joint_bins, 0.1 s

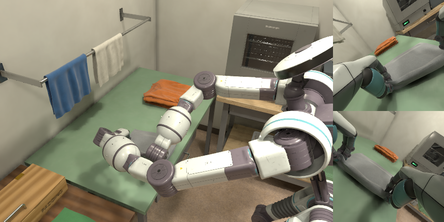R joints 109 -4 -115 81 -106 114 -17, 655 99 839, 6 -23 -97, 23 -94 24, 0, tips 19 54 151, 31 73 154, 6 75 152. L joints 88 28 -67 53 115 -63 -75, 886 118 838, 3 -24 -97, -16 96 -24, 0, tips 24 -49 152, 30 -70 155, 6 -63 152. Torso joints 469. Base. Camera 93 1070 1938, 40 -72 -57, -87 -49 1

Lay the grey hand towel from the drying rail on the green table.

126 128 131 127 125 131 127 41 127 112 130 129 139 130 128 133 129 129 129 127 129 126 128 130 35 127 144 131 128 115 130 128 119 129 127 128 128 128
